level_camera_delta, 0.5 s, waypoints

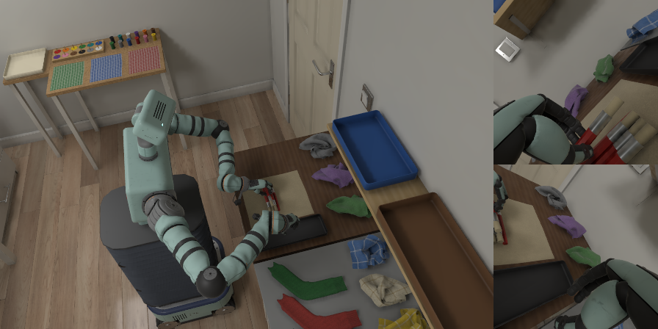R 39 1344 796, 0 100 0, 76 0 65, 28, tips 12 19 105, 18 60 106, 4 60 105. L -38 1447 1047, 42 90 10, -88 43 -20, 9, tips 13 -27 105, 17 -49 105, 4 -48 106. Base. Camera 2262, -7 76 64, 100 9 0

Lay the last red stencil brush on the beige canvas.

R500500500t500500500i500500500m500500500 L500502500500500500491t500485495i500508497m500507496 B500500500
